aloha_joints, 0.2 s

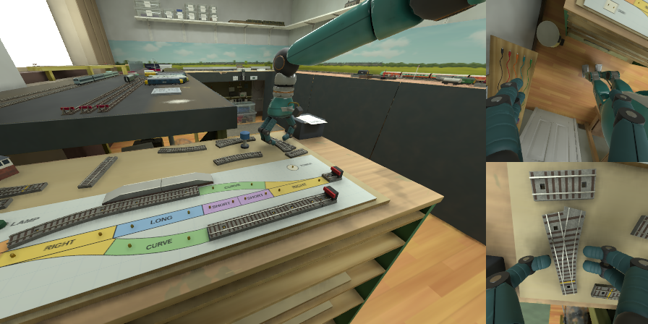R joints 68 74 -76 62 100 -69 -77, 498 -526 18, 0 1 -100, 22 98 1, 43, tips 0 -30 130, 12 29 131, -12 29 131. L joints 99 116 -60 127 122 -102 124, 272 377 342, 0 0 -100, -9 -100 0, 126, tips 0 75 145, 12 -74 147, -12 -74 147. Torso joints 474. Base. Head -43 30. Camera 174 -62 254, 64 -59 -49, -68 -73 0
[1.721, 2.017, -1.052, 2.214, 2.135, -1.776, 2.167, 1.00, 0.000, 0.075, 0.145, 0.012, -0.074, 0.147, -0.012, -0.074, 0.147, 1.182, 1.299, -1.331, 1.081, 1.745, -1.200, -1.343, 0.34, 0.000, -0.030, 0.130, 0.012, 0.029, 0.131, -0.012, 0.029, 0.131, 0.474, 0.000, 0.000, 0.000, -0.752, 0.516]

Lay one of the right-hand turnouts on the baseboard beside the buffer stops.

[1.722, 2.017, -1.052, 2.214, 2.135, -1.776, 2.167, 1.00, 0.000, 0.075, 0.145, 0.012, -0.074, 0.147, -0.012, -0.074, 0.147, 1.172, 1.294, -1.330, 1.078, 1.742, -1.190, -1.344, 0.34, 0.000, -0.031, 0.130, 0.012, 0.030, 0.131, -0.012, 0.030, 0.131, 0.474, 0.000, 0.000, 0.000, -0.749, 0.515]
